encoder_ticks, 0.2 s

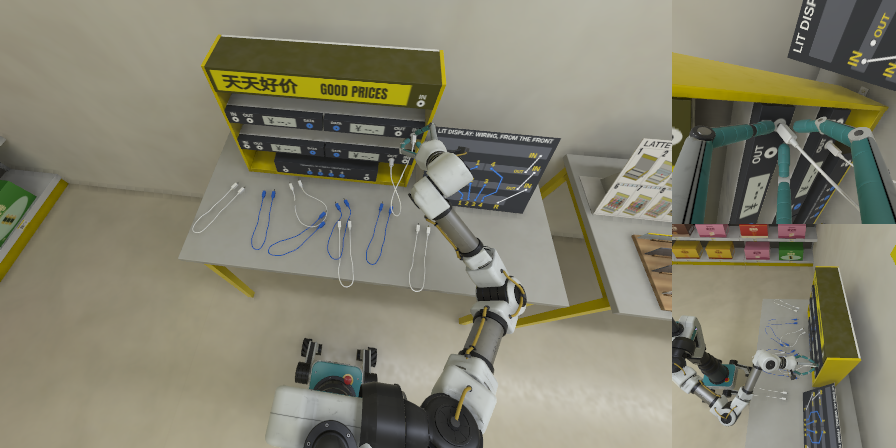R joints 72 35 -45 109 34 -80 -120, 815 -158 304, 85 16 -50, -53 23 -82, 27, tips 0 -20 199, 17 10 200, -17 10 200. Torso joints 255. Base. Camera 149 2 959, 45 7 -89, 14 -99 0
2869,2448,1533,3285,2439,1140,685,27,0,-20,199,17,10,200,-17,10,200,255,0,0,2048

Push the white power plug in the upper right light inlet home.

2875,2452,1538,3289,2468,1124,680,27,0,-20,199,18,11,200,-17,10,200,255,0,0,2048
